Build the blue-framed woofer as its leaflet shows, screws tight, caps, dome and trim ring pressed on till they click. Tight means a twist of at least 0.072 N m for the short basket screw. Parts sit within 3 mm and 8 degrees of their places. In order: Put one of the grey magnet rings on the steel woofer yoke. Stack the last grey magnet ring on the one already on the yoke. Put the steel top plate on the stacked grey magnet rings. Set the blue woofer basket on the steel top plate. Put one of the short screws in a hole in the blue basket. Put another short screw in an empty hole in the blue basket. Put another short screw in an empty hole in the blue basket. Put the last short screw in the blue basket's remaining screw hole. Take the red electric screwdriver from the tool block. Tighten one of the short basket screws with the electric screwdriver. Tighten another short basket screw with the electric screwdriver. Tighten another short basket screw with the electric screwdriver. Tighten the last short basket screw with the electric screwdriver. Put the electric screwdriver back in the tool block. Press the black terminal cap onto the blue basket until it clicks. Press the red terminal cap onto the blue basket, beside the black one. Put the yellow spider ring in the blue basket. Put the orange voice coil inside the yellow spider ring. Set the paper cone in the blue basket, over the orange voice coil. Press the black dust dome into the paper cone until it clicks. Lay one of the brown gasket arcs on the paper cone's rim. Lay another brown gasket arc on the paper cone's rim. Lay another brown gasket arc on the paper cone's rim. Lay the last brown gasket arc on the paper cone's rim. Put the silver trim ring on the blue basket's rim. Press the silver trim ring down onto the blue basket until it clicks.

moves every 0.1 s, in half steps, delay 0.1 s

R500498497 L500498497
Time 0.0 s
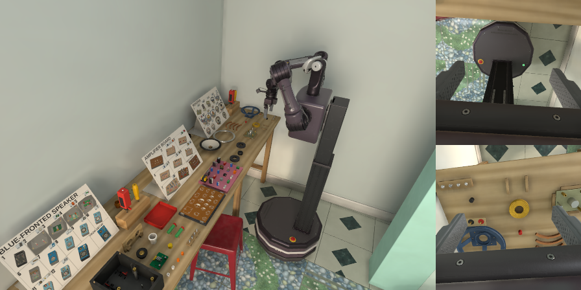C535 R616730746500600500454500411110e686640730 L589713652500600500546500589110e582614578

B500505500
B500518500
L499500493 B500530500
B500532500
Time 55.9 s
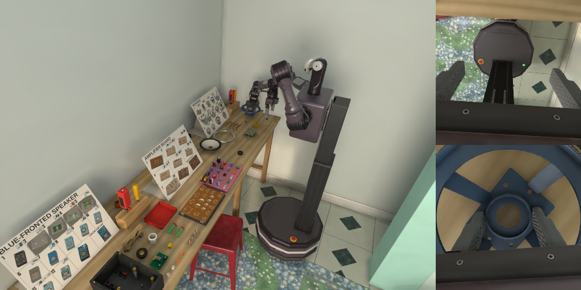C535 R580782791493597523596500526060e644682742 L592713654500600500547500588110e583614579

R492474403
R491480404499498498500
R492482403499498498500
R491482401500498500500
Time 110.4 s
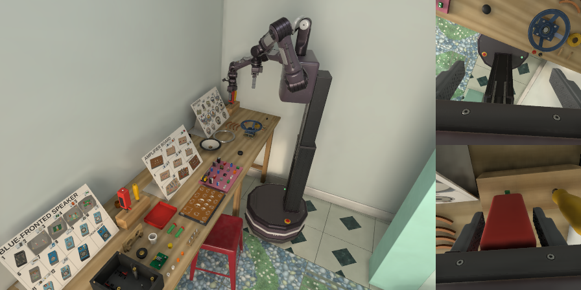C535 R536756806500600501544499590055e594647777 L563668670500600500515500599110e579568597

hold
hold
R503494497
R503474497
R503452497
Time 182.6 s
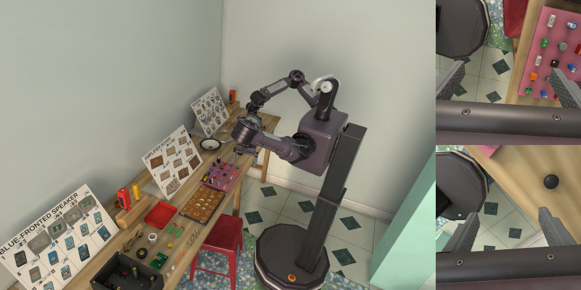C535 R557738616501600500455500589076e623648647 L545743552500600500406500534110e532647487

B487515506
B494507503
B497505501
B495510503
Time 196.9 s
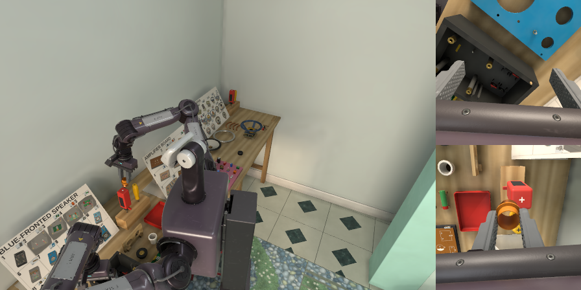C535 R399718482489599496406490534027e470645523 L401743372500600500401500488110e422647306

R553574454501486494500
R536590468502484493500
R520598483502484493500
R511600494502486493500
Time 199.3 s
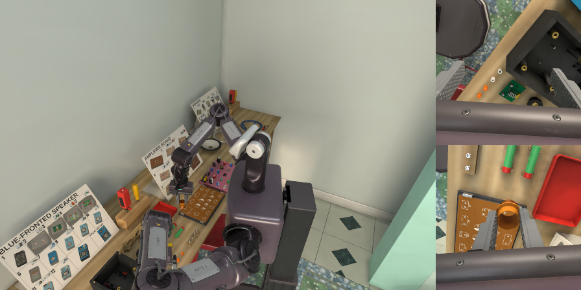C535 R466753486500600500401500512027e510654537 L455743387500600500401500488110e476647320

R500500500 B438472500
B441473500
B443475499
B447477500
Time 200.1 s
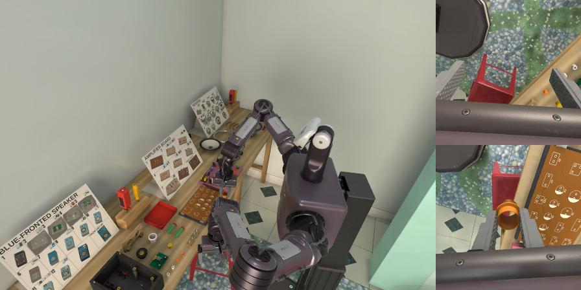C535 R518753500500600500401500512027e562654551 L507743401500600500401500488110e527647335

B478490500
B486494500
B493497500
B498498500
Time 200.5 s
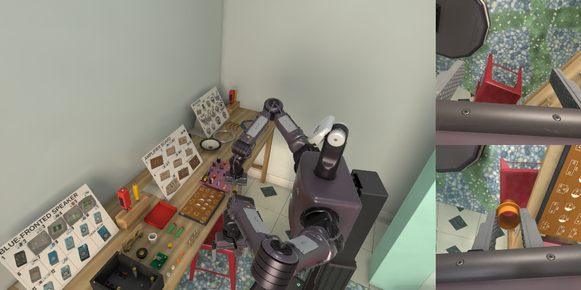C535 R529753503500600500401500512027e573654554 L519743405500600500401500488110e538647338

B500495500
B500490500
B499485500
B499480500
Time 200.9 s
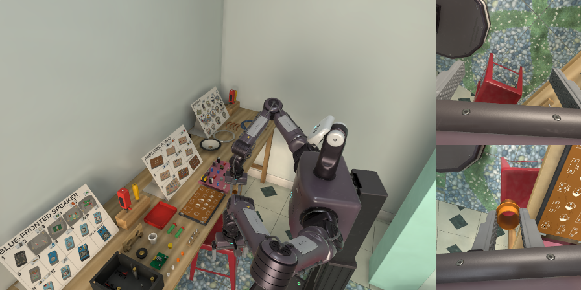C535 R529754504500600500401500512027e574654556 L518744406500600500401501488110e539647340

B499476500
B498472500
B498468500
B498464500
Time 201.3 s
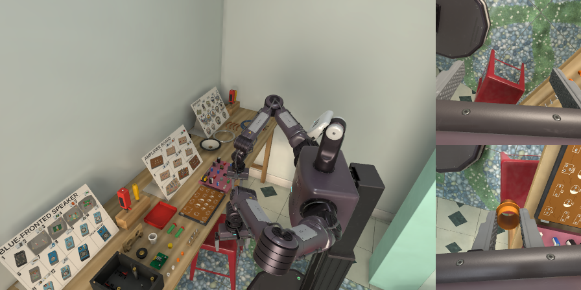C535 R532753515500600500401500512027e577654566 L521743416500600500401500488110e541647350

B498460500
B498456500
B498453500
B498449500
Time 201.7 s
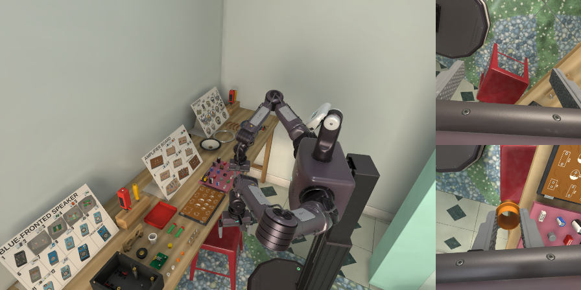C535 R535753532500600500401500512027e580654583 L525743433500600500401500488110e545647367

B497446500
B497444500
B497441499
B497439499
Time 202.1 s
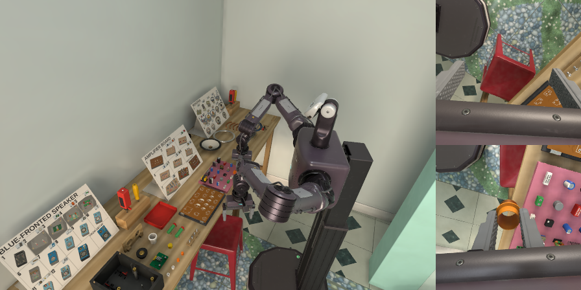C535 R540753555500600500401500512027e585654606 L530743457500600500401500488110e550647390

B497437500
B497436500
B497435500
B497434500
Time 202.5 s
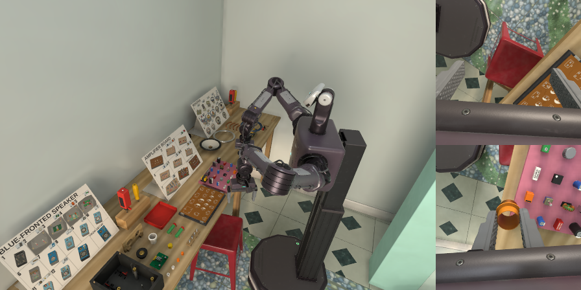C535 R546753583500600500401500512027e591654634 L535743484500600500401500488110e555647418

B497433500
B497433500
B497433500
B497434500
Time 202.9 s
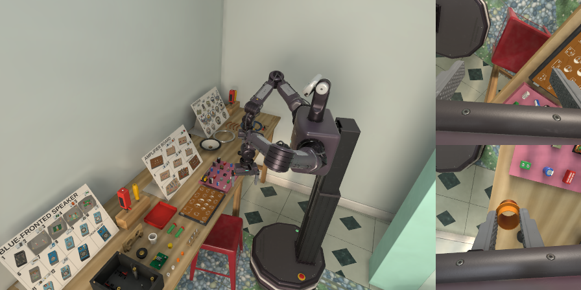C535 R552753612500600500401500512027e597654663 L541743513500600500401500488110e561647447

B496434500
B496435500
B497436500
B497438500
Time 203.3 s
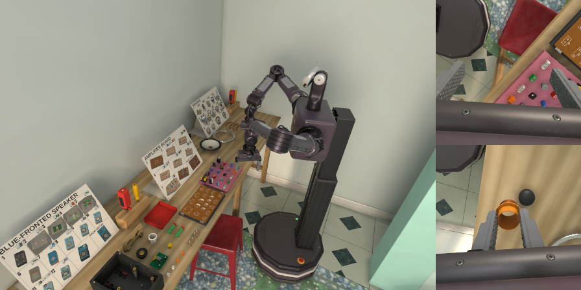C535 R558754641500600500401500512027e603654692 L548743542500600500401500488110e568647475

B497440500
B497443500
B498446500
B498448500
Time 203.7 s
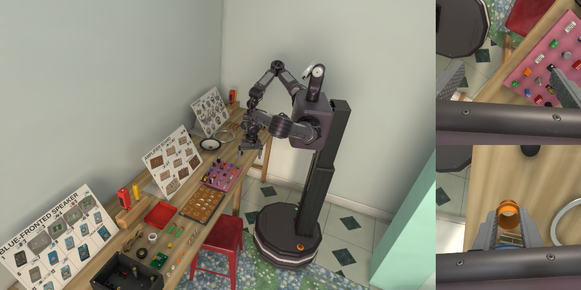C535 R564754667500600500401500512027e609654718 L553743569500600500401500488110e573647502

B498451500
B497454500
B498458500
B498462500
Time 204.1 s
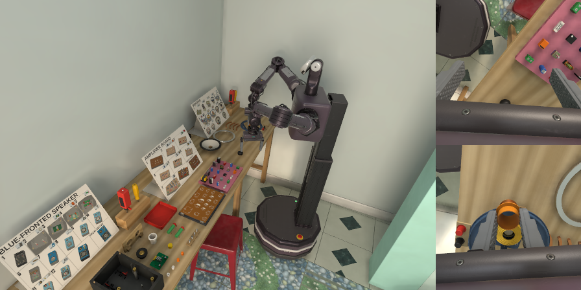C535 R568754689500600500401500512027e613654739 L558743590500600500401500488110e578647523

B498466500
B498469500
B499474500
B499478500
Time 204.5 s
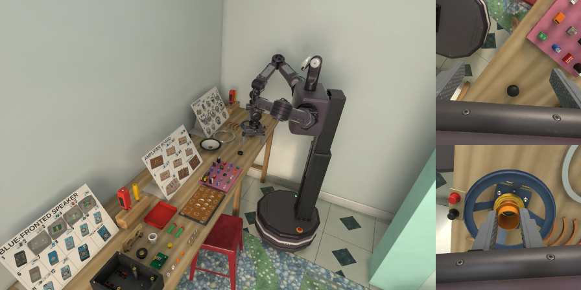C535 R572754704500600500401500512027e617654755 L561743605500600500401500488110e581647538

B499483500
B500488500
B500492500
hold
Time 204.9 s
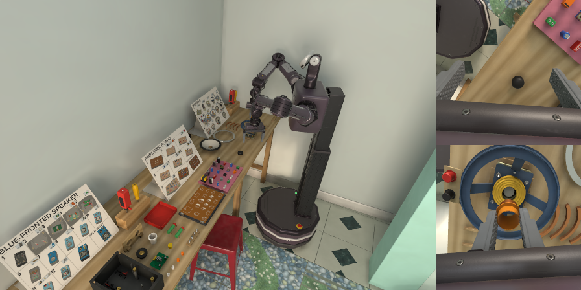C535 R573754712500600499401500512027e618654762 L563743613500600500401500488110e583647546

hold
hold
R500526497e484528503
R500556500e474546503
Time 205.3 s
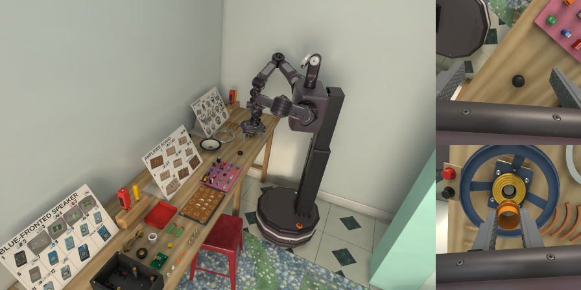C535 R573753712500600500401500512027e618654763 L563743614500600500401500488110e583647547

R498568501e473552502
R497562500e477546501
R502536499501500502500
R503510497
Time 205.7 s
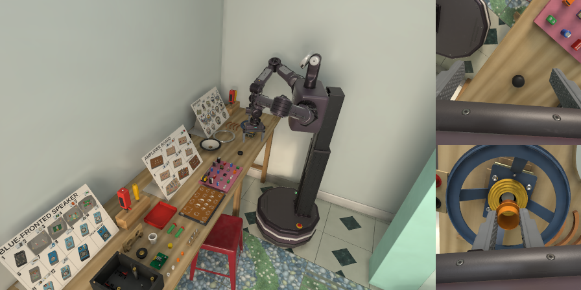C535 R573767712501600500401501512027e613664764 L563743614500600500401500488110e583647547

hold
hold
R503508500
R504520502e497518503
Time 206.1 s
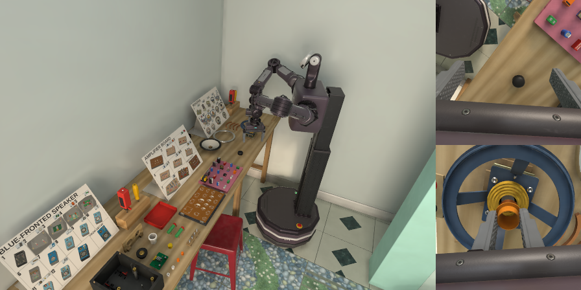C535 R573768712500600500401500512027e613665764 L563743614500600500401500488110e583647547

R504522502499500498500e497526503
R503520500e496524501
R502520499e492518499
R502520499
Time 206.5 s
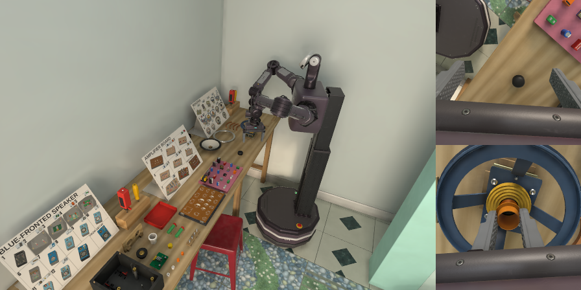C535 R573773712501600500401501512027e612669764 L563743614500600500401500488110e583648547

R502520499
R502518499e494518499
R503510500e497516500
hold
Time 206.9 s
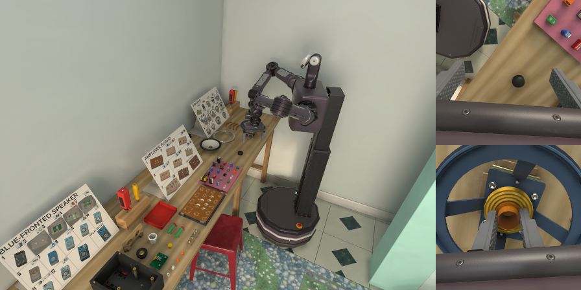C535 R573778712501600500401501512027e611673764 L563743614500600500401500488110e583647547

hold
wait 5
R503500500500500500512 L502498499500500500460
L502498499500500500460
L503500500500500500460
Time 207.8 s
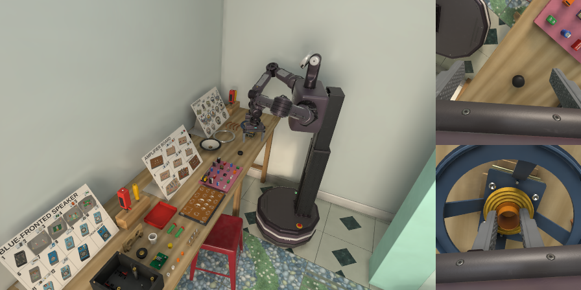C535 R573778712500600500401500512027e611673765 L563743614500600500401500488110e583647547

L503500500
R501498502 L502498499500500500460
L502498499500500500460
L503500500500500500460
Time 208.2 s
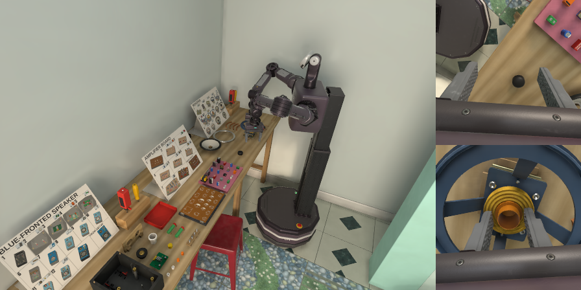C535 R573778713501600500401501512039e611673765 L563743614500600500401500488070e583647547

L503500500500500500465
hold
hold
hold
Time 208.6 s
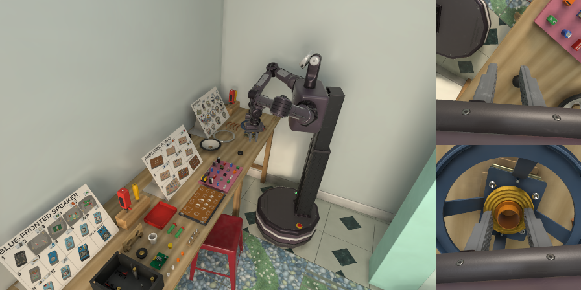C535 R573778713501600500401501512039e612673765 L563743614501600500401501488028e583647547

hold
R502492499 L487504506502488499500
R502480499 L458512519502464493500
R498464507 L435520531502448490500
R489446522 L426524536504442489500
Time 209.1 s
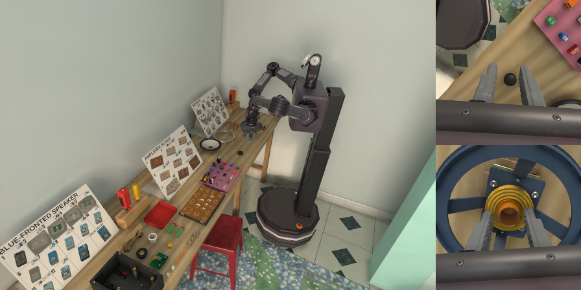C535 R573775713500600500401500512039e612673765 L556745616504600501405504471028e580648550

R478438539 L426524536505440491500
R472438557 L426522536506438492500
R467444566 L427522537509440492500
R465450571 L425522538511440494500e471532537
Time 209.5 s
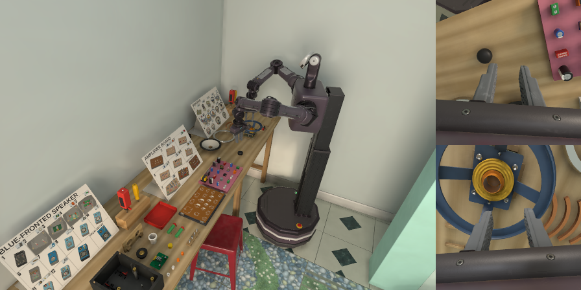C535 R568762723500600500401500512039e619668768 L539751625510599509429513431028e571654558

R463454575 L423522538509440495500
R462454576 L420522538510440497500
R462456576 L420524538513440497500
R463456575e494478492 L421524537513438497500
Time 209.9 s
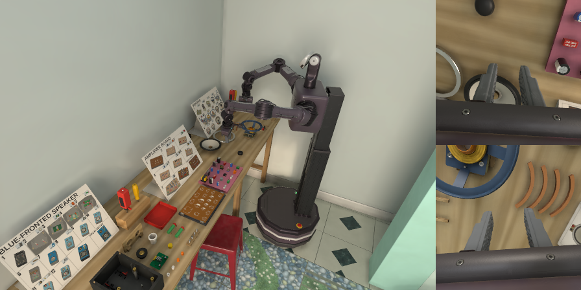C535 R559752740500600499401501512039e624666770 L521756634508598520467522408028e565662566

R463456572501500502500e487464485 L423526535513438500500
R466458569e482464481 L423532535513440503500
R475468552e481484487 L435542528510444502500
R489484522e485494491 L453556518510454502500
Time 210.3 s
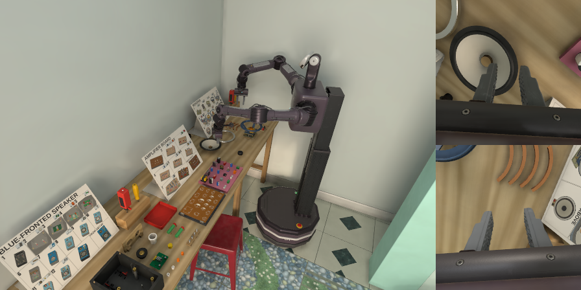C535 R551743756500600499401500512039e623660768 L504763642497595530512530405028e561672572

L472550510508468504500
L491524502
hold
hold
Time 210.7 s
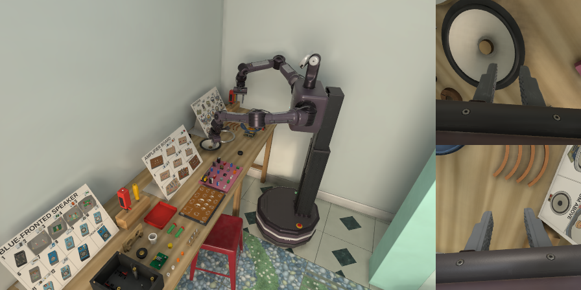C535 R550743757500600500401500512039e622659767 L498772644490594533529534411028e560680574

hold
hold
hold
R502498496
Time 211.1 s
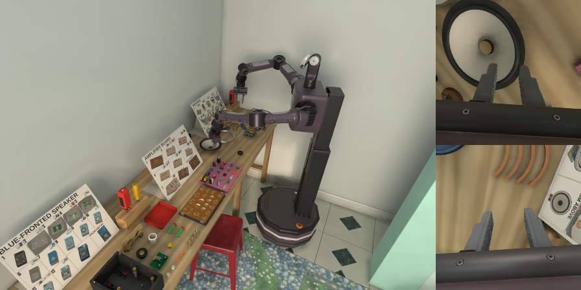C535 R550743757500600500401500512039e622659767 L498771644489594533529534411028e560680574

R502498496
hold
hold
L500530497500498500500
L500560497
